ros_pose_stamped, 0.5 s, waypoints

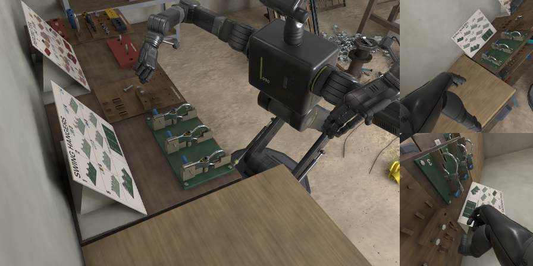R 478 -370 116, 57 -27 -77, 42 91 0, 14, tips 17 26 106, 17 68 108, 6 43 74, -10 41 66, -21 39 60. L 325 365 312, 0 0 -100, -87 49 0, 96, tips 15 12 123, 21 -106 124, 4 -106 125, -13 -107 122, -28 -104 102. Base. Camera 999 546 861, -48 -52 -71, -75 67 2
right_pose: {position: {x: 0.4782, y: -0.3700, z: 0.1161}, orientation: {x: 0.201, y: 0.920, z: -0.073, w: 0.328}}
right_gripper: {position: 0.0140}
right_thumb: {thumb_x: 0.0170, thumb_y: 0.0264, thumb_z: 0.1065}
right_index: {index_x: 0.0171, index_y: 0.0677, index_z: 0.1078}
right_middle: {middle_x: 0.0065, middle_y: 0.0431, middle_z: 0.0743}
right_ring: {ring_x: -0.0097, ring_y: 0.0406, ring_z: 0.0658}
right_little: {little_x: -0.0210, little_y: 0.0387, little_z: 0.0600}
left_pose: {position: {x: 0.3251, y: 0.3651, z: 0.3125}, orientation: {x: 0.505, y: -0.863, z: -0.001, w: 0.000}}
left_gripper: {position: 0.0960}
left_thumb: {thumb_x: 0.0151, thumb_y: 0.0120, thumb_z: 0.1231}
left_index: {index_x: 0.0211, index_y: -0.1057, index_z: 0.1242}
left_middle: {middle_x: 0.0040, middle_y: -0.1062, middle_z: 0.1253}
left_ring: {ring_x: -0.0125, ring_y: -0.1069, ring_z: 0.1215}
left_little: {little_x: -0.0281, little_y: -0.1044, little_z: 0.1022}
base: {forward: 0.0000, left: 0.0000, turn_left: 0.000}

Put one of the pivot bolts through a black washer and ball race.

right_pose: {position: {x: 0.4785, y: -0.4151, z: 0.1059}, orientation: {x: 0.146, y: 0.981, z: -0.021, w: 0.125}}
right_gripper: {position: 0.0115}
right_thumb: {thumb_x: 0.0170, thumb_y: 0.0267, thumb_z: 0.1063}
right_index: {index_x: 0.0175, index_y: 0.0644, index_z: 0.1077}
right_middle: {middle_x: 0.0065, middle_y: 0.0441, middle_z: 0.0743}
right_ring: {ring_x: -0.0097, ring_y: 0.0406, ring_z: 0.0664}
right_little: {little_x: -0.0210, little_y: 0.0397, little_z: 0.0598}
left_pose: {position: {x: 0.3258, y: 0.3651, z: 0.3119}, orientation: {x: 0.505, y: -0.863, z: -0.001, w: 0.001}}
